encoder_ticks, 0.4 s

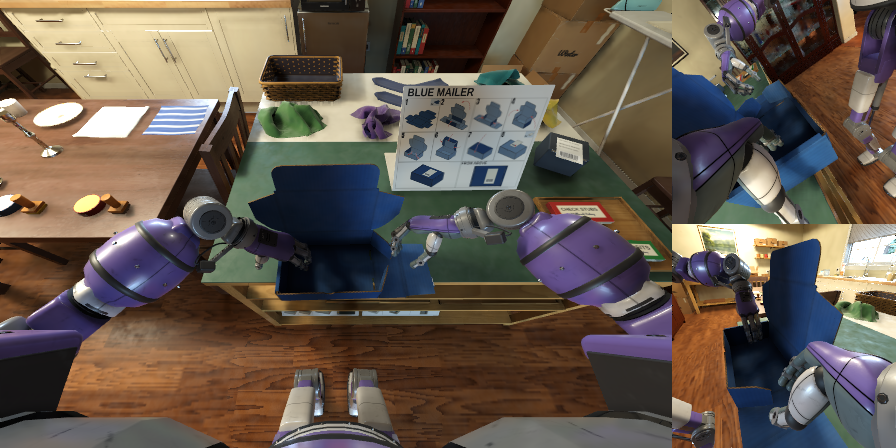R joints 22 54 -28 106 95 -63 -21, 323 -165 89, -41 34 -85, 66 75 -1, 34, tips 15 23 125, 21 71 126, 4 72 125, -12 72 122. L joints 26 46 -36 113 71 -69 -51, 318 133 46, 0 4 -100, -4 100 4, 96, tips 15 13 123, 21 -105 125, 4 -106 125, -12 -107 121. Torso joints 516. Base. Head 0 57. Camera 101 0 578, 54 0 -84, 0 -100 0
2302,2667,1731,3255,3124,1335,1811,34,15,23,125,21,71,126,4,72,125,-12,72,122,2345,2574,1634,3334,2855,1258,1469,96,15,13,123,21,-105,125,4,-106,125,-12,-107,121,516,0,0,2048,2048,2699

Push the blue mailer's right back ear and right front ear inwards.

2224,2699,1724,3317,2977,1483,1887,34,15,23,125,21,71,126,4,72,125,-12,72,122,2347,2549,1610,3306,2812,1268,1466,96,15,12,123,21,-106,124,4,-106,125,-12,-107,121,515,0,0,2048,2048,2699
